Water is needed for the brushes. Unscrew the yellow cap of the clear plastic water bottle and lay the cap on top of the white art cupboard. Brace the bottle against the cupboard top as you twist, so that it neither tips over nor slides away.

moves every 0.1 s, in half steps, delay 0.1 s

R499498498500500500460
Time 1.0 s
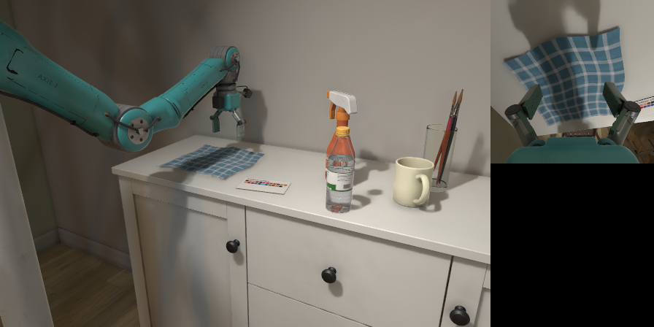C520 R484579540500600500574500433096

R505494495501502498460
R516486489505506496460
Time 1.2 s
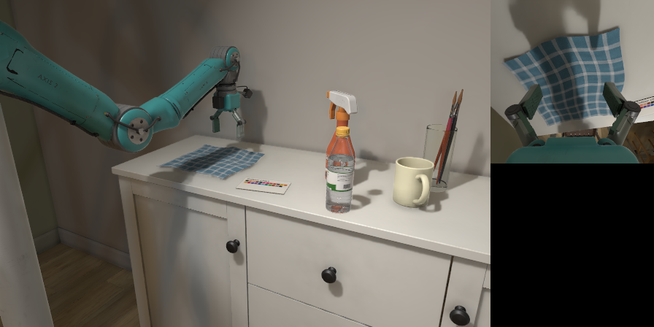C520 R484578540501600500574500433096

R531478477509512493500
R545472462511518488460
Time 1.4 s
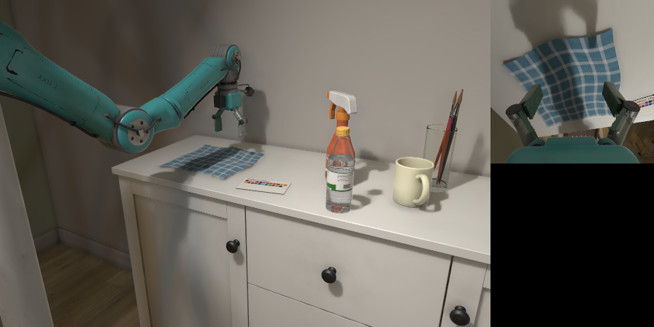C520 R488576538503600503571500429083

R554470443514522484460
R558468427515526481460
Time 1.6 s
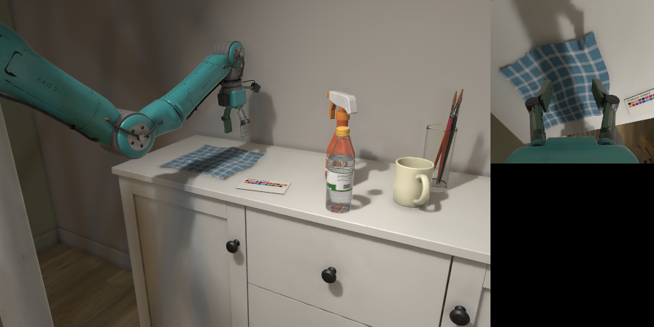C520 R494573532510599508565500424045

R555468416513526482469
R549468409510526485500
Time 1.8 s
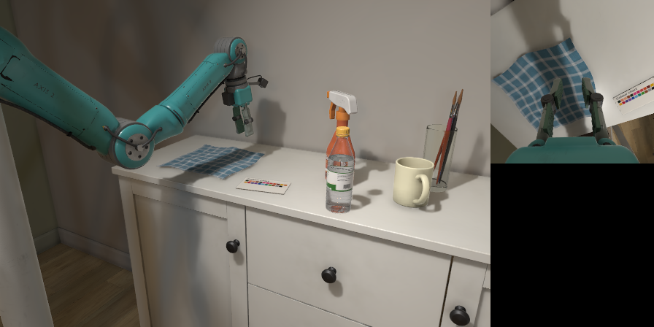C520 R500570523517598512557500418016

R543470404508526485500
R539472404508524483500
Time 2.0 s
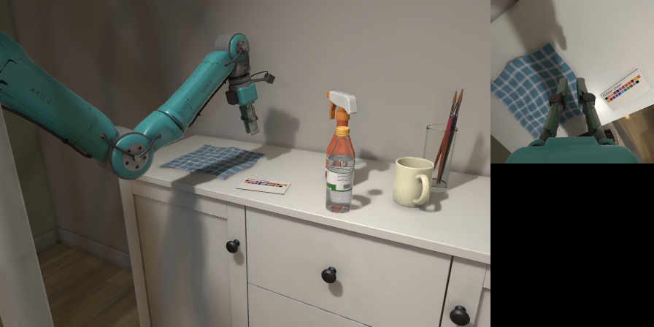C520 R505566512524596514548500412014

R537474404506524484500
R535474403504524486500
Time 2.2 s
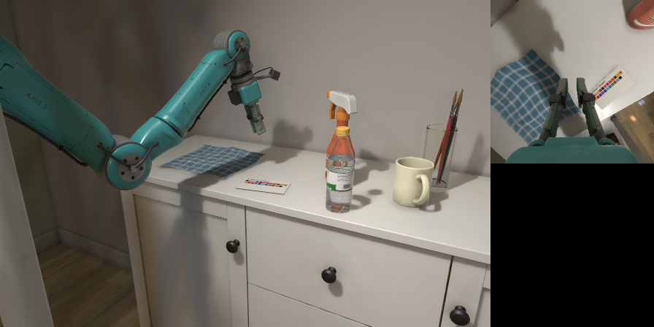C520 R509564502531594514540500408014

R532472401504524486500
R532472399502524487500
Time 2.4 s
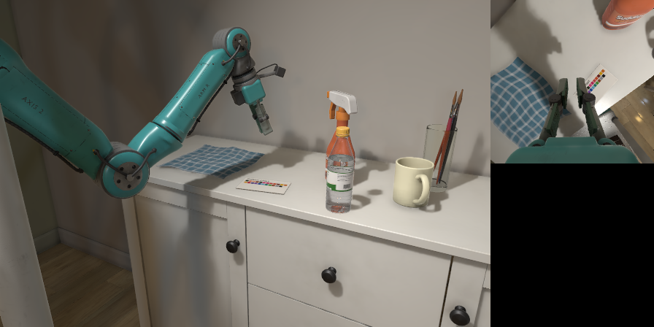C520 R513561491537592513531500405014

R532470401502524487500
R532468401502526487500
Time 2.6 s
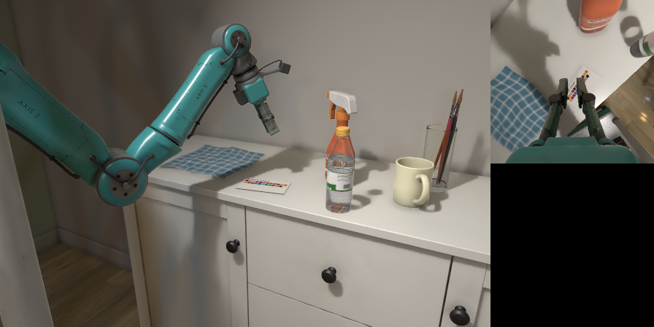C520 R517557477544589510520501402014

R533466403501528487500
R533464403499530488500
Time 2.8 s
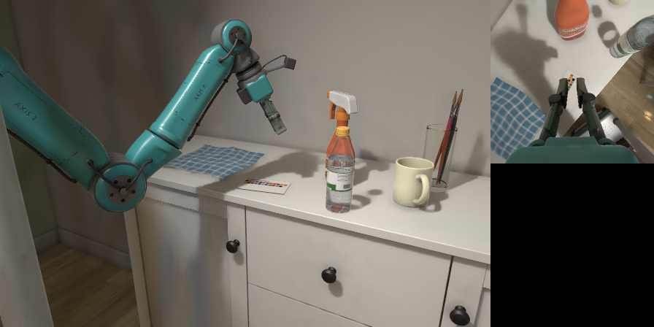C520 R520554469548587506512500401014

R536462407499534488500
R538460414499536490500
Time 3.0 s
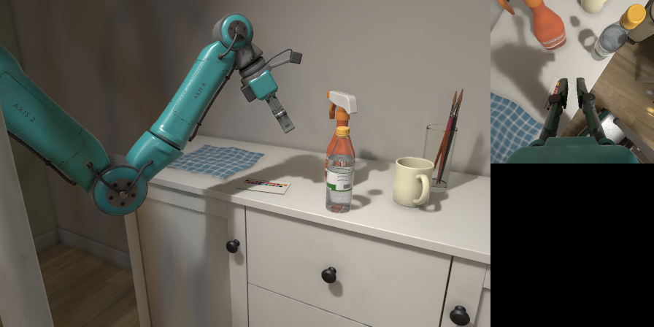C520 R524550459552585500500500400014

R541460424499536490500
R542462434497536490500
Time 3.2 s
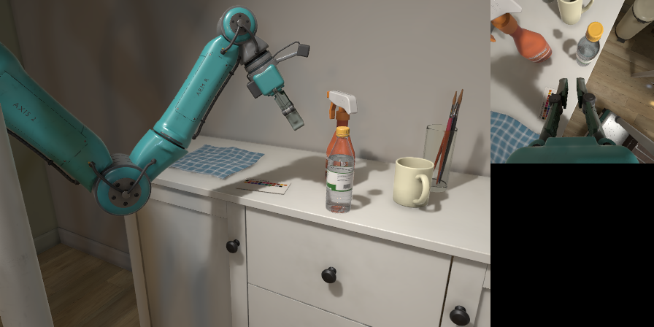C520 R530545448555583491483500402014

R542466449498536492500
R542468463498536492500
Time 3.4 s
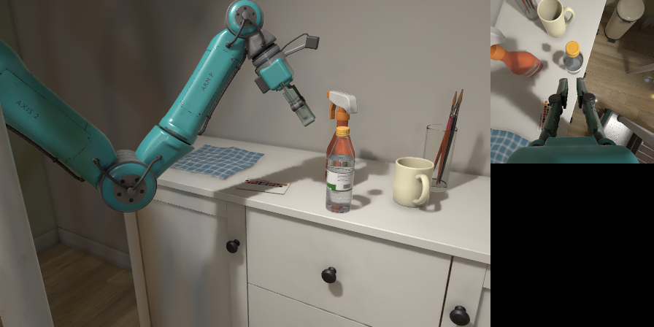C520 R533543444555582484473500404014

R541472476496536495500
R541476484496536495500
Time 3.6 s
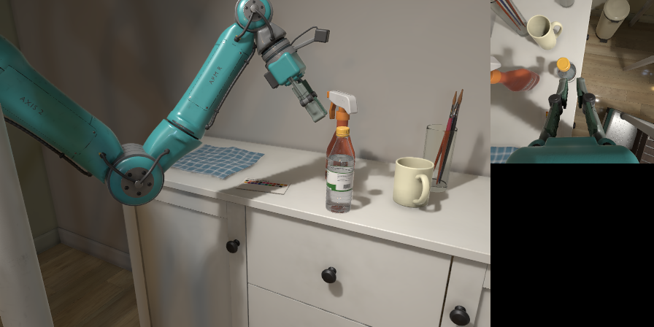C520 R538540441554580476459500409014

R539482491497534497500
R533488499499530496500
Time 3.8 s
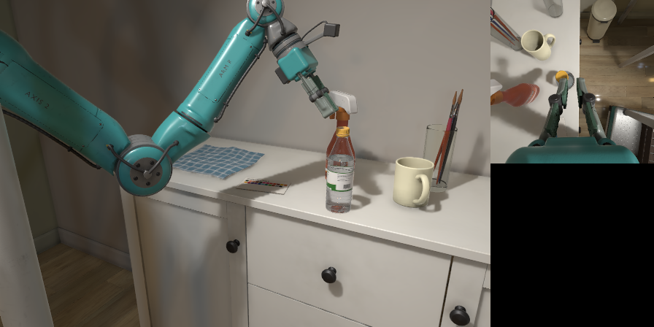C520 R544538440551579466445499416014

R525494501499524498500
R517498501499518498500
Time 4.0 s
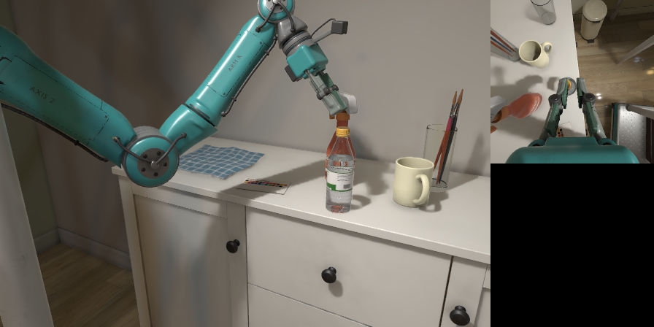C520 R547538440548579462438500421014

R508498500499510498500
hold
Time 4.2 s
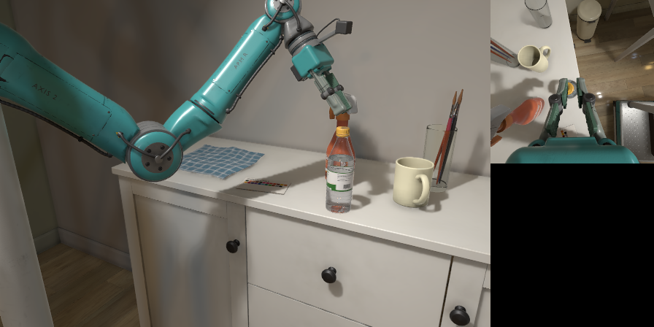C520 R547538440547579460436500423014

hold
hold
hold
